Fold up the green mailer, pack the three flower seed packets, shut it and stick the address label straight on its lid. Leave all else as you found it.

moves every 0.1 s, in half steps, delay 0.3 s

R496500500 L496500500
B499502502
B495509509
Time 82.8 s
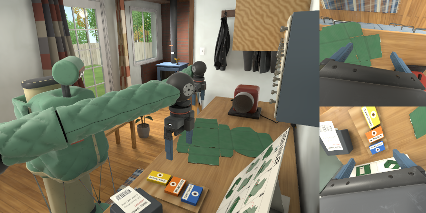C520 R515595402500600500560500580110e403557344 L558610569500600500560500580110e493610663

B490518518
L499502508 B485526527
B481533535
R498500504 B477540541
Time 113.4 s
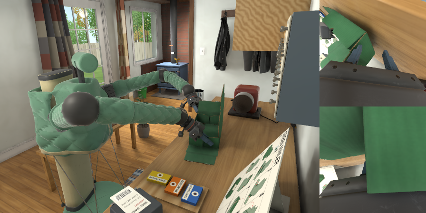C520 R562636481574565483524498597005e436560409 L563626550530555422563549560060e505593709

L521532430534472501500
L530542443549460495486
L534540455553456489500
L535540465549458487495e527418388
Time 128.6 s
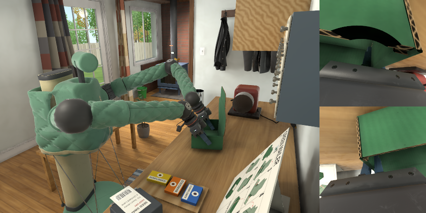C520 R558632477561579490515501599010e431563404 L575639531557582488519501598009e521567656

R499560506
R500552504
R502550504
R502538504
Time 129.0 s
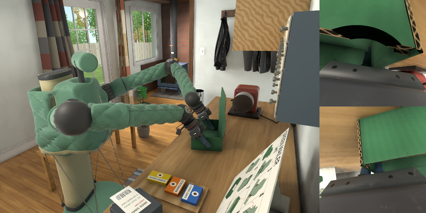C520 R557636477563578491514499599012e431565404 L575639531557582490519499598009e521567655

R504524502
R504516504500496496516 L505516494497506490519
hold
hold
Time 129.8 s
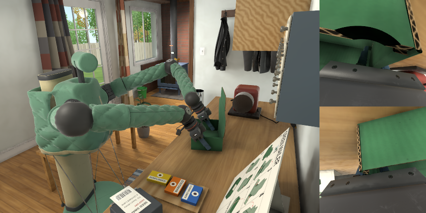C520 R557637478560580493513499599028e432566404 L575638531557581488520500598028e521567656

R494486499 L484490502
R486456499500502500500e474470498 L465460507496502500500
R476420498501502512500 L447422509489504515500
R473412493504502524500 L446414517483504533500
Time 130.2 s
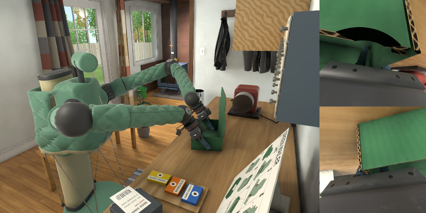C520 R557637478560580494512499599028e432566404 L574638531557581488521500598028e521567656

R475436486505500533500 L462434524480506546500
R482460476506500539500 L477456526477508554500
R485468472508500543500 L484464525477508556500
R483468468508502543500 L485464529478508558500
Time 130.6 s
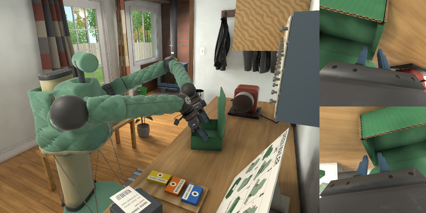C520 R553623478553584494513499599028e428559404 L565625533548585481523509597028e518563665

R481470468506502539500e507478515 L487466535481508556500e494538546
R484480474505500529500e503482512 L491476529486508543500
R493492485503500514500 L498490516494504522500
hold
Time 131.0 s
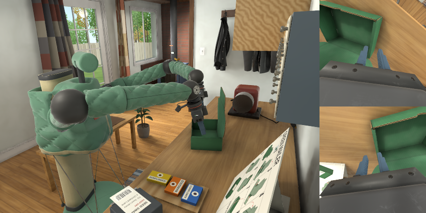C520 R549614473528596498514498599028e429556407 L560615539512593465520533592028e517571677

R500506496500500502500 L503504494500500502500
hold
hold
R502504498
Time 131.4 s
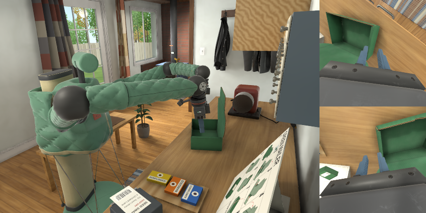C520 R546611470515599500515497599028e430554408 L559612543493591459515542590028e517575680

L500504498
R502504496
hold
R500504496
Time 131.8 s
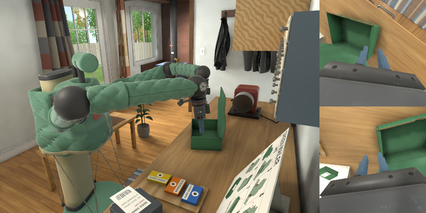C520 R546611471515599500515498599028e430554408 L559612543493591459515542589028e517575680

hold
hold
R488510475
R471516449500500500514
R450524415e427522449 L500504496
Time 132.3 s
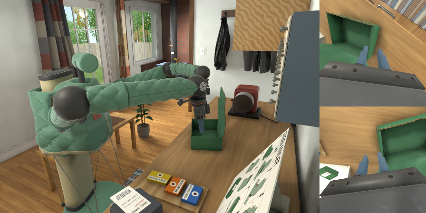C520 R546611470515599500515498599028e430554408 L559612543493591459515542589028e517575680

R438528396500502500540e409528443
R433530385500510500528e401534442
R431532385500520500535e401538446
R431530385500524502500e400538452
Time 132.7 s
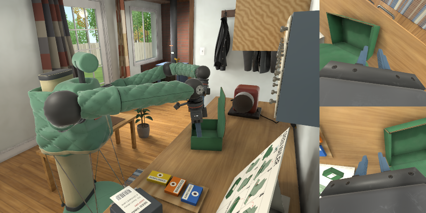C520 R540613461515599500515498599041e422557402 L559612543493591459515542589028e517575680

R431532383500526502520e400542456
R432530387500526502500e401542462
R434530389500526500500e405544467
R446526411500520500500e420542474
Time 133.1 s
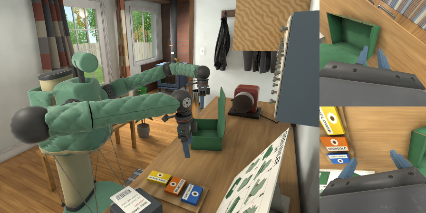C520 R526618437515599498526498597097e403565391 L559612543493591459515542589028e517575680

R464520436500514500500e445528485
R483512468e471514493
hold
hold
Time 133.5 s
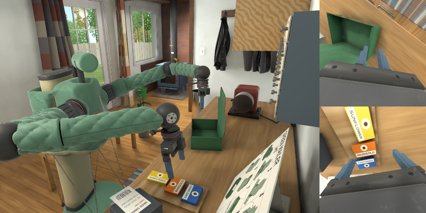C520 R512624416515599496542497591110e385574384 L559612543493591459515542589028e517575680

R502504498
R502510496
R503534494
R503558492500496500493
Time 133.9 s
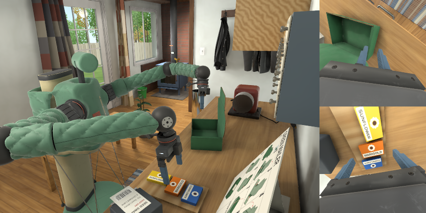C520 R510624412514599496545497589110e382576383 L559612543493591459515542589028e517575680

R503566490
R505562492500498500487
R507546495
R504528498
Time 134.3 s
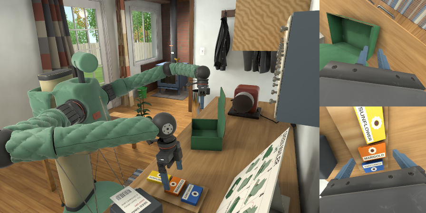C520 R510632411514599496543497590105e382578383 L559612543493591459515542589028e517575680

R502514498
hold
hold
R502506498502500500475
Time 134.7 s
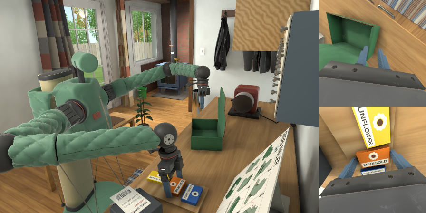C520 R510639410514599496543498590097e383581382 L559612543493591459515542589028e517575680

hold
hold
hold
hold
hold
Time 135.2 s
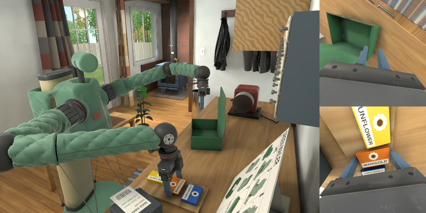C520 R510639410514599496543498590085e383581382 L559612543493591459515542589028e517575680

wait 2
R498482498
R496452500
R495416506500498500500
R502400516500496502500
R532418541500492502500e533454515
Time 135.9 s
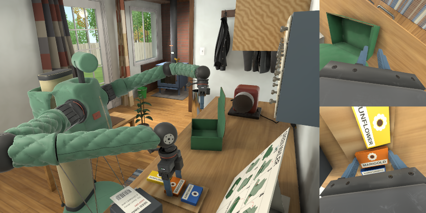C520 R510638410514599496543498590083e382581382 L559612543493591459515542589028e517575680

R566450569500488502500e566444524
R587480583500488500500e585446532
R592494585500488500500e591456535
R591500583500488500500e589464537
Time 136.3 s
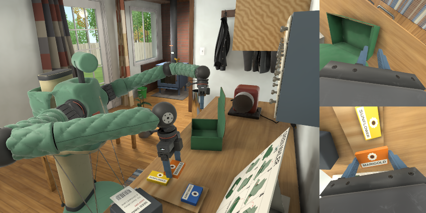C520 R512619414514599497540497592083e385575384 L559612543493591459515542590028e517575680

R592500587500488498500e594464543
R588500591502488498500e590468547 L500504498
R583498596502488498500e586472548
R565502603500488500500e574476545
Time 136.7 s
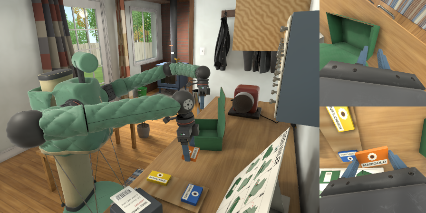C520 R530616432514599497532498595083e405565392 L559612543493591459515542589028e517575680

R546504611500486500500e566476544
R533504618500486498500e556476544
R525504621500488498500e554476545
R521504622500490500500e556476549
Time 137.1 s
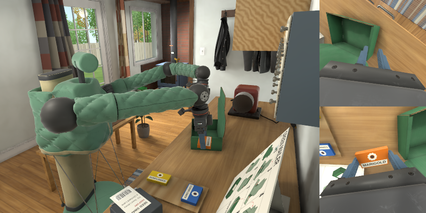C520 R546615452514599499524498597083e425560402 L559612543493591459515542589028e517575680

R521506622e557476554
R521512620502496500500e557478556
R523520619e559482558
R520524590e546488547
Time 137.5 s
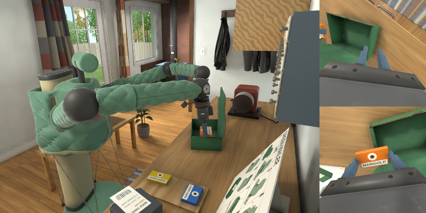C520 R551615478515599499515498599083e438555412 L559612543493591459515542589028e517575680

R514524562
R507514527
hold
hold
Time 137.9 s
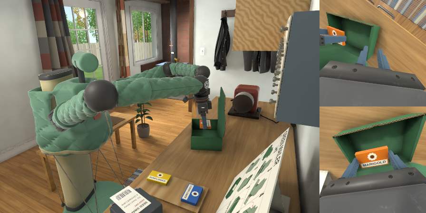C520 R555618502514599500513498599083e451553424 L559612543493591459515542589028e517575680

hold
R506542499
R512580497
R516604496e520532502
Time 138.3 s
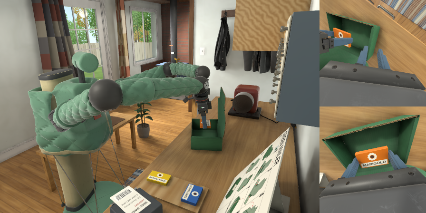C520 R556619506515599501513498599083e453553426 L559612543493591459515542589028e517575680

R517592494
R508566497
R504532496500502498516
R502514498
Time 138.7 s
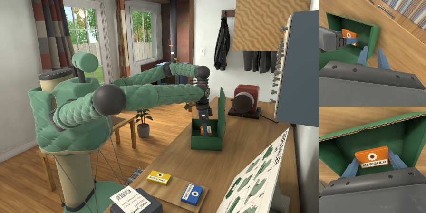C520 R558632506514599500513498599083e456558426 L559612543493591459515542589028e517575680

R502508498500500500500
hold
R502506496
hold
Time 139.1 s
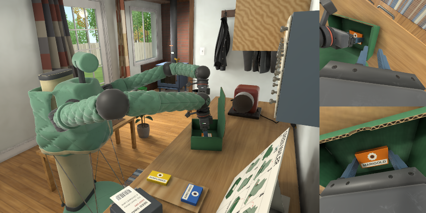C520 R559640505515599500514498599095e458562426 L559612543493591459515542589028e517575680

hold
R498480498
R494450497
R490412495e472452497
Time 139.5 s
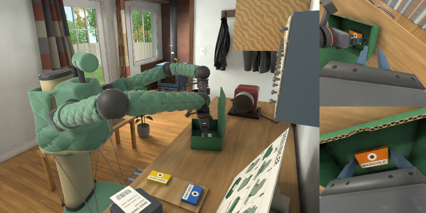C520 R559640505515599500514498599099e458562426 L559612543493591459515542589028e517575680

R485392487e464444497
R482404452e450458477
R480440412500502502503e440482456
R479474381502516502500e433498443
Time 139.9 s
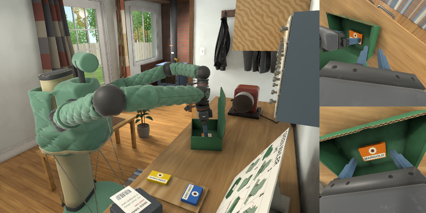C520 R558627505515599500514498599099e455558426 L559612543493591459515542589028e517575680

R482494374504530502503e435502448
R480502370504550504500e434500452
R480500376504564504500e441494462
R476500375502570504500e441494464
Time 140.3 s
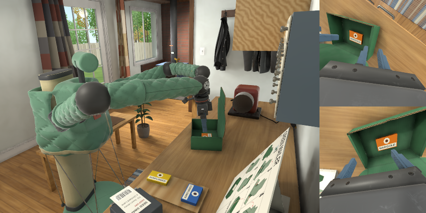C520 R553615486514599500521497598104e444553418 L559612543493591459515542589028e517575680

R470504375502572504503e439498464
R448510387502572504500e428498459
R423518402500574504500e414500454
R403522422498572504500e404504453
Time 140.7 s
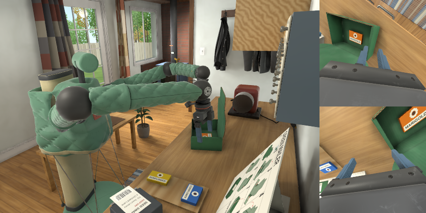C520 R548615461511599497562496579107e432554409 L559612543493591459515542589028e517575680

R392524435498572504503e401534444
R387526441498572502500e397544444
R387528439496572502500
R391526441496570502500e398542456
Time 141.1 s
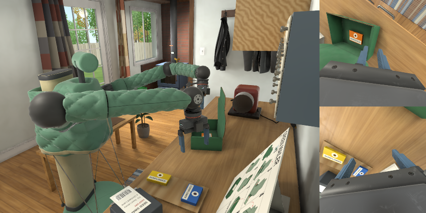C520 R531618442506600492593498537110e416555400 L559612543493591459515542589028e517575680

R391526441494570501500e400562456
R412522451496558502500
R441518466496540502500
R469510483498520502500
